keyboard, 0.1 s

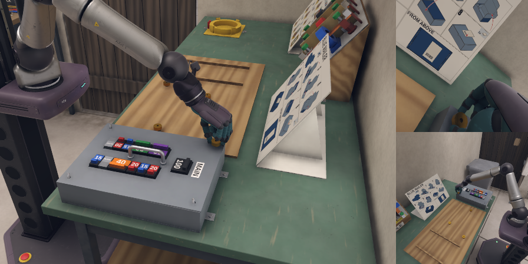R 55 584 816, 0 100 0, 96 0 -27, 9, tips 18 30 124, 15 64 125, 7 44 69, -10 42 61, -21 41 56. Base. Camera 672, 0 56 83, 100 -1 0

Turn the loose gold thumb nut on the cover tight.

> z6 thumb 0 -2 0 index 0 3 0
